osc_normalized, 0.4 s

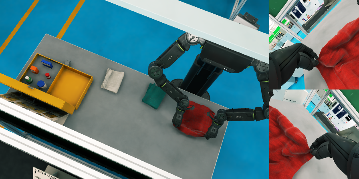R 447 -63 81, 9 1 -100, 98 16 9, 0, tips 13 38 102, 19 48 105, 6 47 104, -8 36 47, -18 35 43. L 434 156 79, 9 0 -100, -100 1 -9, 0, tips 15 -36 102, 20 -48 105, 5 -46 104, -9 -36 47, -18 -35 43. Base. Camera 1040 -245 1894, -36 -10 -93, -41 91 6

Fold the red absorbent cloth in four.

[-0.319, -0.037, 0.151, 0.001, -0.004, -0.030, 1.00, 0.000, 0.000, 0.000, 0.000, 0.000, 0.000, 0.000, 0.000, 0.000, 0.000, 0.000, 0.000, 0.000, 0.000, 0.000, -0.291, -0.028, 0.155, -0.001, -0.003, -0.044, 1.00, 0.000, 0.000, 0.000, 0.000, 0.000, 0.000, 0.000, 0.000, 0.000, 0.000, 0.000, 0.000, 0.000, 0.000, 0.000, 0.000, 0.000, 0.000]
